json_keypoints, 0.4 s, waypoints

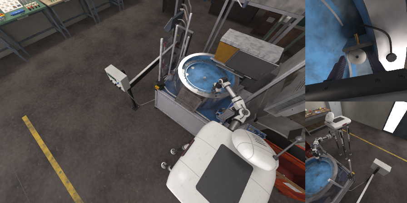R 806 298 101, 2 1 -100, -70 -71 -2, 55. Base. Camera -214 325 1235, 34 33 -88, 68 -73 -1
{"arm": {"points": [803.4, 296.7, 220.7, 832.2, 324.4, 101.5, 779.9, 271.3, 99.9]}, "base": [0.0, 0.0, 0.000]}

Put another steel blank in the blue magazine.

{"arm": {"points": [803.3, 296.7, 219.8, 824.9, 317.0, 100.5, 786.9, 278.6, 99.3]}, "base": [-0.2, 0.1, 0.000]}
